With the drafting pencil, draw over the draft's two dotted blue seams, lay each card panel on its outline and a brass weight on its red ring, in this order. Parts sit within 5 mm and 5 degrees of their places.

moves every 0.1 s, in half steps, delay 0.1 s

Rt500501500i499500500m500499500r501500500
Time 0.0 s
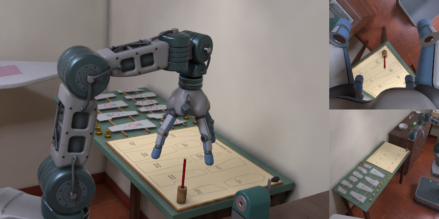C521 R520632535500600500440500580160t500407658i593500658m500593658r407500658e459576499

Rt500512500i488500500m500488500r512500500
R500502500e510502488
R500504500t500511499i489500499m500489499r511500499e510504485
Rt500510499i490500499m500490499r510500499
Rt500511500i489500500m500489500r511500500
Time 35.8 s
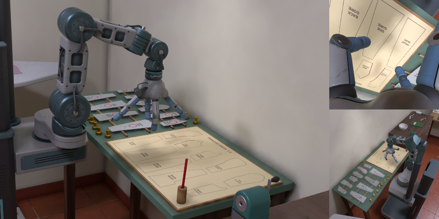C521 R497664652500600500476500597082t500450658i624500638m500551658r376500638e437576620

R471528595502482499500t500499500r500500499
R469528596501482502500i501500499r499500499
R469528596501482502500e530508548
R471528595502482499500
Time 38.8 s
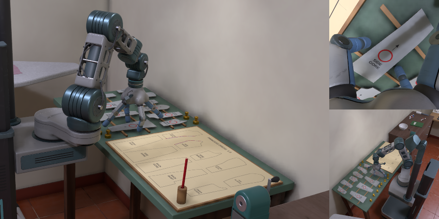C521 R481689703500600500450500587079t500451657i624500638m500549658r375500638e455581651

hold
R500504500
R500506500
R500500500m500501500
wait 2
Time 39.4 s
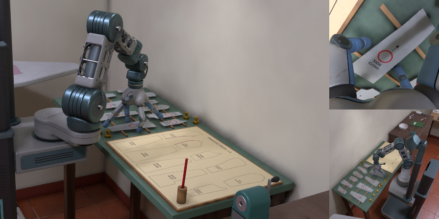C521 R481690703500600500450500587079t500451657i624500638m500549658r375500638e455582651

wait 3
Rt500504500m500496500
Rt500505500m500495500
Rt500505500m500495500
Rt500505500m500495500
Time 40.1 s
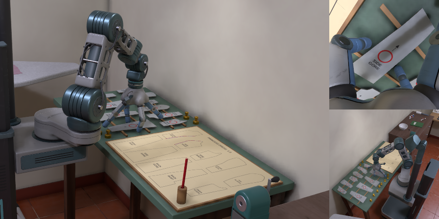C521 R481690703500600500450500587073t500454657i624500638m500546658r375500638e455582651

Rt500505500m500494500
Rt500505500
Rt500505500m500494500
Rt500502499i498500501m500495499r502500502
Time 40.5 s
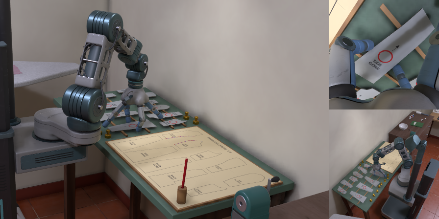C521 R481690703500600500450500587064t500459658i624500638m500543658r375500638e455582651

Rt500502499i495500505m500494498r506500505
R501490497i493500506r506500506
R501474497500502500500t500504499m500493498r506500505
R503464489500510500500t500505499i494500505m500494499r506500505
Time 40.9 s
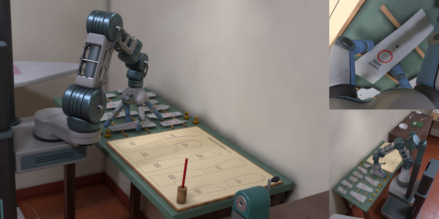C521 R481688703500600500451500587064t500459657i620500642m500541657r380500642e455581650

R508464476500522500500i495500504r503500503
R509472466500536500500i495500504r503500502
R510482463500548500500i498500502
R511488465500552500500
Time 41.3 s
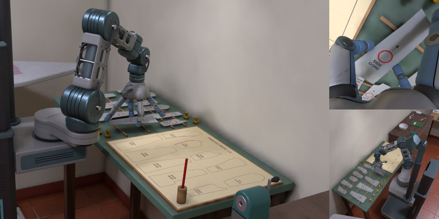C521 R482681697500600500469500595063t500460657i614500647m500542658r385500646e452579644

R511492465498554501500i501500499r503500502
R511496465498556501500i503500498
R511498465500556500500
R509496466500554500500
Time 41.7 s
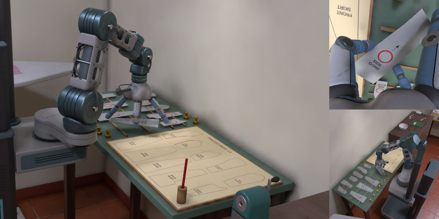C521 R485680690500600500511500599063t500460657i615500646m500542658r387500647e450578639

R509496466500554500500
R511498465500556500500
R511500465500556500500
R509500466500556500500
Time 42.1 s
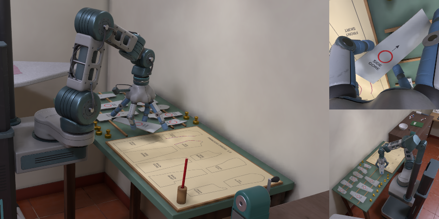C521 R487679682500600500550500586063t500460657i616500645m500542658r388500648e448577634

R509500466500556500500
R511500465500554500500
R511500465500554500500
R509500466500556500500
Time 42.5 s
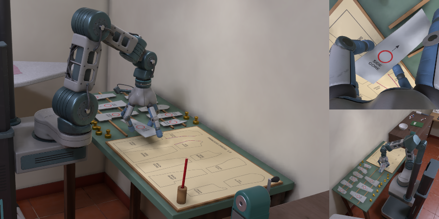C521 R489679674500600500581499558063t500460657i616500645m500542658r388500648e446577630

R509500466500556500500e486504487
R511500465500554500500
R509500466500554500500
R512500467500556500500
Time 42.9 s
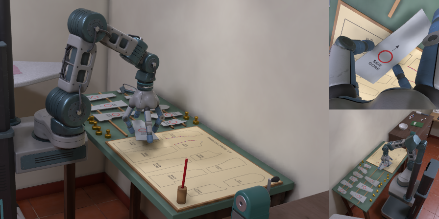C521 R491679667501600500598499520063t500460657i616500645m500542658r388500648e444577627

R511500465500556500500
R508500464500554500500
R509500466500554500500
R511500465500556500500
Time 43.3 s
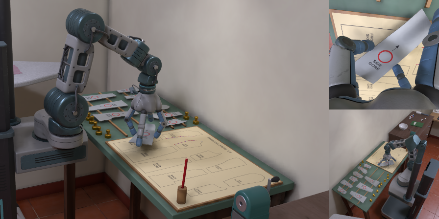C521 R493680659500600500598500478063t500460657i616500645m500542658r388500648e442577625

R511502465500556500500
R509504466500556500500
R510504468500554500500
R511506465500554500500
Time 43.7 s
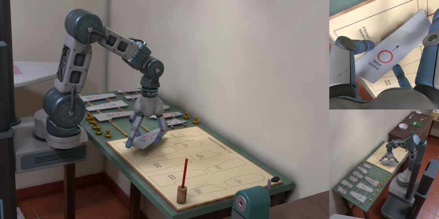C521 R495680652500600500580500440063t500460657i616500645m500542658r388500648e441577622

R510508463500552500500
R509514461498542501500
R510522463498532501500
R508528476500518500500
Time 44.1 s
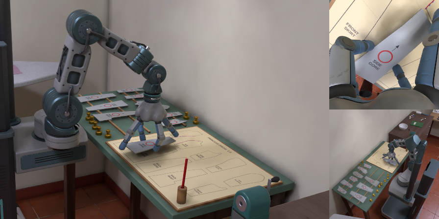C521 R498683644500600500554500416063t500460657i616500645m500542658r388500648e442577621

R503526489e507508501
R501516497499502498500e504510503
hold
hold
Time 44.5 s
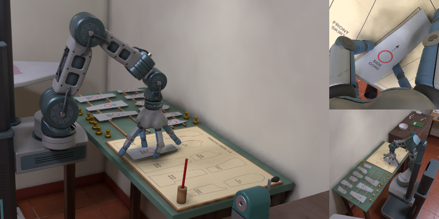C521 R498687641500600500549500413063t500460657i616500645m500542658r388500648e444579621

R501500502
hold
R501500502500498500500
R501500502t500503500m500494499
R501500502500498500500t500501500m500498500
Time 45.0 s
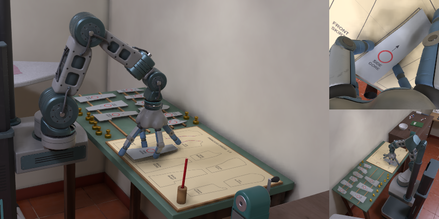C521 R498687642500600500550499413063t500460657i616500645m500542658r388500648e444579621

Rt500499500m500501500
Rt500497500m500503500
Rt500496500m500504500
hold
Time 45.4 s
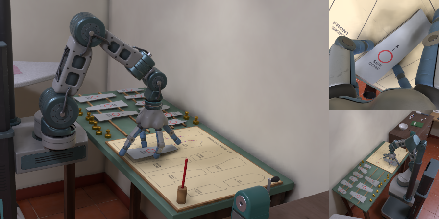C521 R498687642500600500550499414066t500458658i616500645m500543658r388500648e444579621

hold
hold
R500498500
R499488503t500499500
R501476506i503500498r496500497
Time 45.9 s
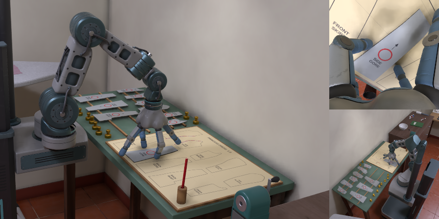C521 R498687642500600500550499414072t500455658i616500645m500546658r388500648e444579621

R508472528i505500496m500499500r492500494
R516474555t500504500i508500493m500495500r488500491
R523480583500498500500t500505500m500494500
R529488598t500505500m500494500
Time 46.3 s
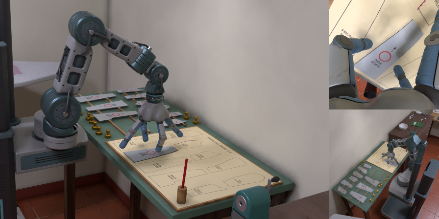C521 R500682648501600500550499414071t500455658i620500642m500545658r381500643e444578623

R530496604501498502500i501500499m500496499r498500498
R529500607t500504499i498500502m500494498r502500502
R529500607500498500500t500502500i500500499m500498500r500500499
R531500606501496497500t500501500
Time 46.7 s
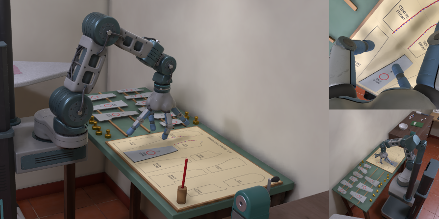C521 R506680670500600500551500414059t500461657i624500639m500539657r377500639e455581633

R531500606i501500499
R531500606502498499500m500501500e545528564
R530500604e544532567
R528500600500498500500
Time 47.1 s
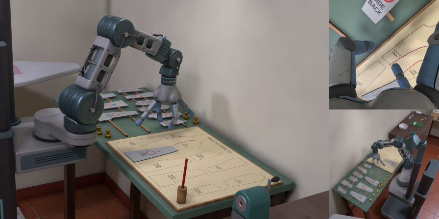C521 R513680693500600500553500415057t500462657i624500638m500538658r376500638e465585648

R524500589
R521502575502498499500
R515500553
R510498536
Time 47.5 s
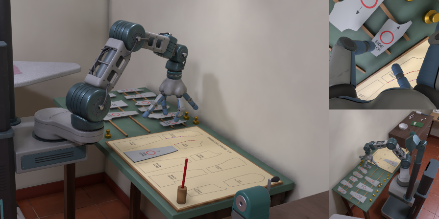C521 R518680712499600499554500416058t500462657i624500638m500539657r376500638e474591661

R505498518
hold
hold
R500514500
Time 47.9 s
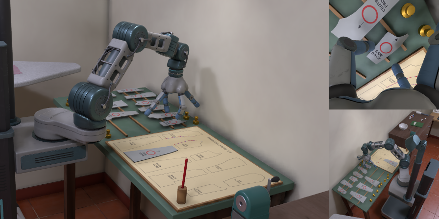C521 R520680717500600500554500416058t500462657i624500638m500539657r376500638e475592665

R501528502
R501536502
R500534500
R499530498
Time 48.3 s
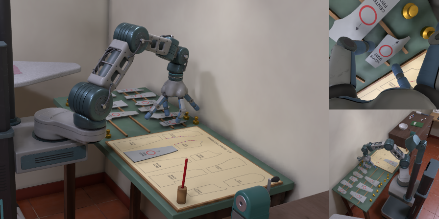C521 R520685717500600500554500416058t500462657i624500638m500539657r376500638e476594666

R500520500
R500510500
hold
hold
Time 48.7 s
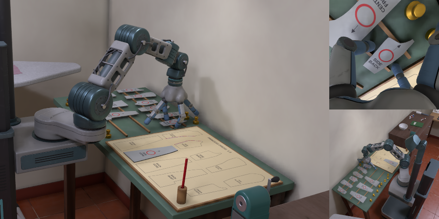C521 R520690717500600500554500416058t500462657i624500638m500539657r376500638e477595667

Rt500505500m500495500
hold
Rt500505500
Rt500505500m500495500
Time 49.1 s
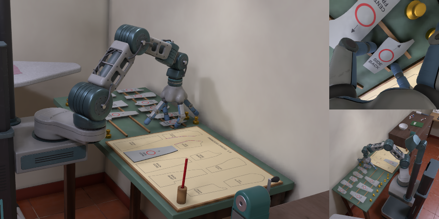C521 R520690717500600500554500416050t500466657i624500638m500535657r376500638e477595667

Rt500505500m500495500
Rt500505500m500495500
Rt500501500m500499500
Rt500502499i497500503m500495498r502500502
R500498500i495500505r504500503
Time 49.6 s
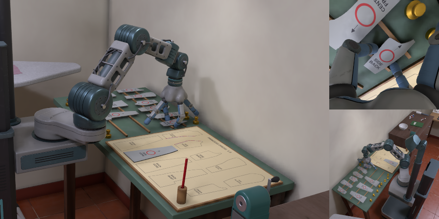C521 R520690717500600500554500416043t500470658i624500638m500532658r376500638e477595667

R500486500t500504499i494500505m500493498r505500504
R502470499i496500503r505500504
R504462491i497500502m500495499r507500505
R508460477i495500503
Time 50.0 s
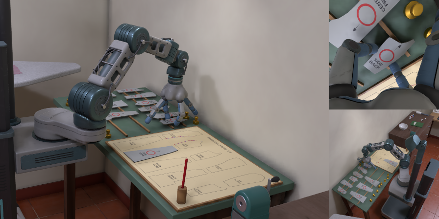C521 R520687717500600500554500416042t500470658i618500643m500531657r381500642e476594666

R519470449i494500504r506500504e494488463
R530482423e496492450
R536490406e497492443
R537494399e500494444
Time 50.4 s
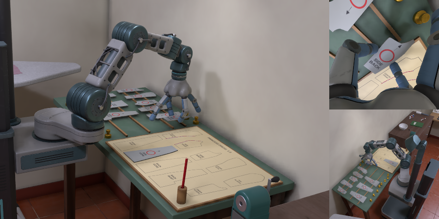C521 R524680707500600500554500416042t500470658i613500647m500532658r387500647e475591659

R538498396
R538500396
R539500398
R538500396
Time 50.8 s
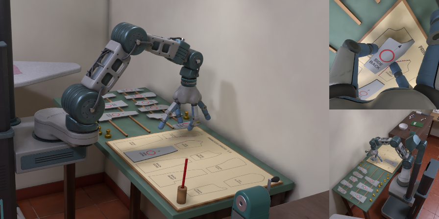C521 R532679685500600501554500416042t500470658i612500647m500532658r388500647e475590647

R538500396
R538502396
R538506401e512512458
R536510406e513518459
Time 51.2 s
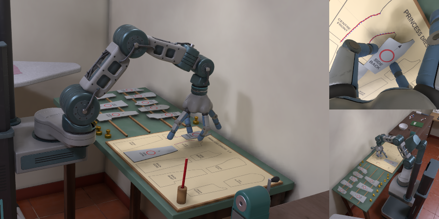C521 R541680660500600501554501416042t500470658i612500647m500532658r388500647e478591635

R530520421
R523528440
R513530468
R503526489
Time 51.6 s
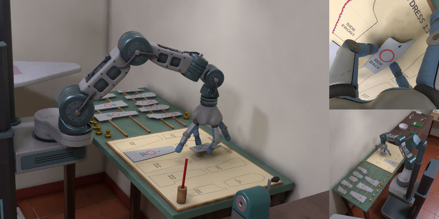C521 R547685644500600500554501416042t500470658i612500647m500532658r388500647e482595629

R500516500
hold
hold
R499500503
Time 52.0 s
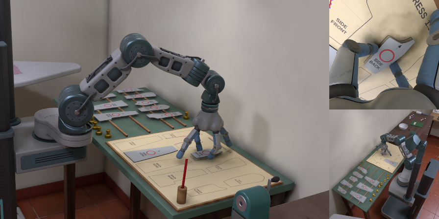C521 R547687644500600500554500416042t500470658i612500647m500532658r388500647e482595629

R497500504t500503499m500495499
Rt500501500m500498500
Rt500499500m500501500
Rt500497500m500503500
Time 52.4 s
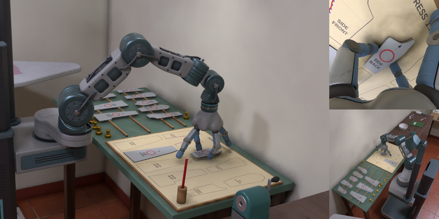C521 R547687644500600500554500416043t500470658i612500647m500532658r388500647e482595630

Rt500496500m500504500
hold
Rm500503500
Rm500503500
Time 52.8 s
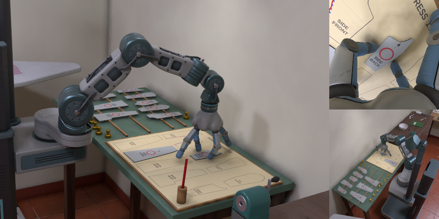C521 R547687644500600500554500416050t500466658i612500647m500535658r388500647e482595630

R500498500
R499488503m500501500
R495474507t500499500i504500497m500499500r496500497
R479470525i508500495m500498500r493500495
R461474546t500494500i509500493m500503500r491500493
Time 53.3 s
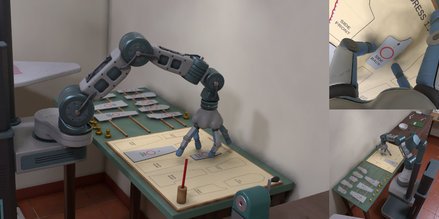C521 R547685645500600500554500416052t500466658i612500647m500537658r388500647e481594630

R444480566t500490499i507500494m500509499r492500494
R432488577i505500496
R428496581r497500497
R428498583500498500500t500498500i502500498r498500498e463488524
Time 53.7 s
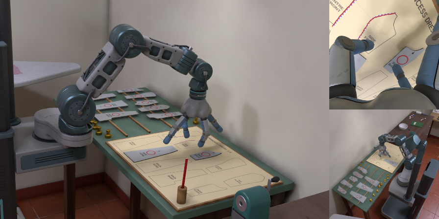C521 R536680658501600500554500416067t500457657i622500640m500543657r378500640e473588634

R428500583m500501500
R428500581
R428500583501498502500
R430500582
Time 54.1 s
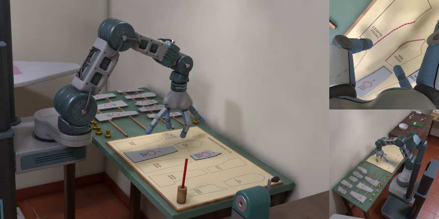C521 R520680675501600500554499416071t500455657i623500639m500545657r376500638e465585639

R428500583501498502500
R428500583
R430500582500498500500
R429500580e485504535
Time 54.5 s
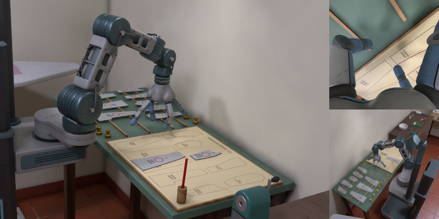C521 R503680696501600500555500417071t500455657i624500639m500545657r376500638e460583648

R429500580501498502500e488508538
R428500581501498502500e489506540
R428500583e489508544
R428500583500498500500
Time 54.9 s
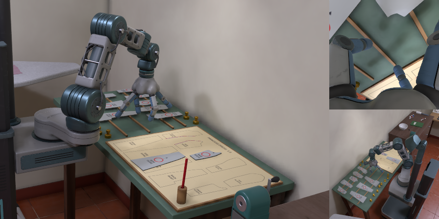C521 R489680711501600500556500417071t500455657i624500639m500545657r376500638e457584654

R430498582
R430500582
R430500582501498502500
R429500580
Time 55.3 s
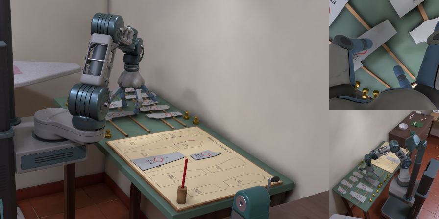C521 R474680729501600500557499418071t500455657i624500639m500545657r376500638e455586666

R431500579
R434500576502498499500
R442500567e483522550
R454500554
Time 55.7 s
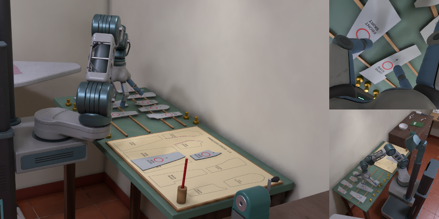C521 R458680746501600500558499419071t500455657i624500639m500545657r376500638e453589679

R468500537
R479500525
R490500512
R497500504
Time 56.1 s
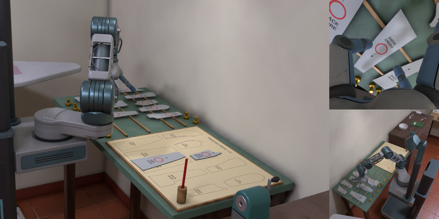C521 R451680755501600500558499419071t500455657i624500639m500545657r376500638e450593687

R500500500
hold
R499498498t500505500m500496500
R503492494
R508486485t500505500m500496500
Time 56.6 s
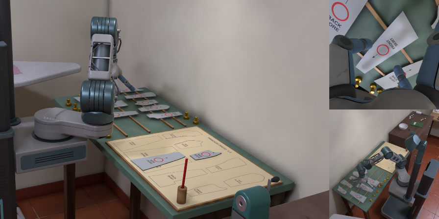C521 R450680756501600500558500419070t500456657i624500639m500545657r376500638e450593687

R518488461t500505500m500496500
R527494436m500496500
R537498415498502501500m500496500
R541500406t500503499i499500501m500496499r501500501
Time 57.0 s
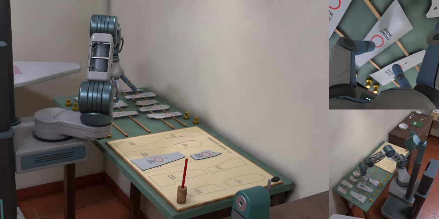C521 R454678748501600500558500419058t500463657i624500639m500539657r376500638e451589679

R543500402500502500500t500500501i501500499m500498500r499500500
R543500402500504500500t500503499i499500500m500497499r501500501
R543500402t500499501i501500499m500502501r499500500
R543500402498504501500t500499500m500501501
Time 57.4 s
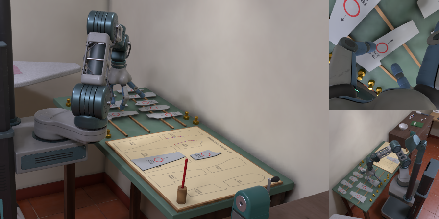C521 R464678724500600501556500417052t500465657i623500639m500536656r376500638e451582658

R543498401m500501501e485488429
R543498402
R542500403498502501500
R543502405498504501500
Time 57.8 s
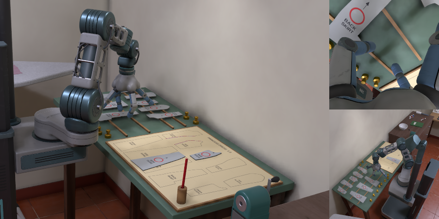C521 R472678705500600501555500417055t500463658i624500638m500537657r376500638e449580646

R543500402499504498500
R543498401499504498500
R543500402
R543500402498504501500
